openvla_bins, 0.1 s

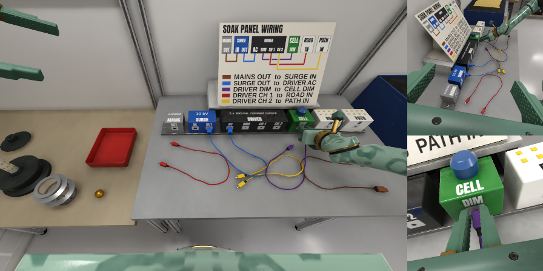R 407 -28 663, 3 -33 94, 100 1 -2, 15. L -287 -154 289, 89 6 45, 16 89 -42, 110. Base. Head 0 52. Camera 565, 0 -62 -79

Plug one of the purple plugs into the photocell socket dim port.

128 128 128 128 128 128 0 128 128 128 128 128 128 255 128 128 128 128 128
